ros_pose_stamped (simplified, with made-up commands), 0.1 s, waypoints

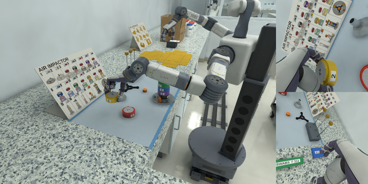R 540 51 262, 0 -1 -100, 41 91 -1, 63, tips 15 8 124, 24 86 125, 6 86 125, -10 40 66, -22 39 59. L 357 773 126, 8 43 -90, -99 -2 -11, 67, tips 15 -6 125, 23 -88 126, 6 -88 125, -10 -42 56, -22 -42 51. Base. Camera -248 1220 567, 60 -63 -49, -72 -69 0
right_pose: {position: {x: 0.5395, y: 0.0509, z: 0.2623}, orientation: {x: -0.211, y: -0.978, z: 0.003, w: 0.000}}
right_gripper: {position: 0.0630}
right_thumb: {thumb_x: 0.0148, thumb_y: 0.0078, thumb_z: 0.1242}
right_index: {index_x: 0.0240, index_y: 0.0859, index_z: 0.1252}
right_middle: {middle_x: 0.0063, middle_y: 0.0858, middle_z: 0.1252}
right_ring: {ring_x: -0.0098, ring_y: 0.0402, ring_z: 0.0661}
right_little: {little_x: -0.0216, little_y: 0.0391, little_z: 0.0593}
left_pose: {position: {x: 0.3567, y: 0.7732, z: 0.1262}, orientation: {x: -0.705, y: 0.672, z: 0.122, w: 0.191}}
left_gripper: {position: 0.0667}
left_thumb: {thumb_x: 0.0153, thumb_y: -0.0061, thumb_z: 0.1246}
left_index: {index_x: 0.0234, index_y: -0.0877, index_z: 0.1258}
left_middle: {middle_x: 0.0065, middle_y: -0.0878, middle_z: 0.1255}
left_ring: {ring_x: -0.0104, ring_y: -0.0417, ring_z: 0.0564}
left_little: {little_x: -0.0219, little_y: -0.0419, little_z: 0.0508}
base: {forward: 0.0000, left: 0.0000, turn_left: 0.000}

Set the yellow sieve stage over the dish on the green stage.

right_pose: {position: {x: 0.5390, y: 0.0509, z: 0.2615}, orientation: {x: -0.206, y: -0.979, z: 0.000, w: 0.000}}
right_gripper: {position: 0.0634}
right_thumb: {thumb_x: 0.0149, thumb_y: 0.0070, thumb_z: 0.1242}
right_index: {index_x: 0.0239, index_y: 0.0860, index_z: 0.1252}
right_middle: {middle_x: 0.0063, middle_y: 0.0868, middle_z: 0.1252}
right_ring: {ring_x: -0.0098, ring_y: 0.0403, ring_z: 0.0657}
right_little: {little_x: -0.0217, little_y: 0.0392, little_z: 0.0587}
left_pose: {position: {x: 0.3334, y: 0.6818, z: 0.1562}, orientation: {x: -0.597, y: 0.771, z: 0.089, w: 0.203}}
left_gripper: {position: 0.0527}
left_thumb: {thumb_x: 0.0153, thumb_y: -0.0230, thumb_z: 0.1236}
left_index: {index_x: 0.0227, index_y: -0.0817, index_z: 0.1259}
left_middle: {middle_x: 0.0065, middle_y: -0.0768, middle_z: 0.1241}
left_ring: {ring_x: -0.0103, ring_y: -0.0436, ring_z: 0.0555}
left_little: {little_x: -0.0215, little_y: -0.0419, little_z: 0.0505}
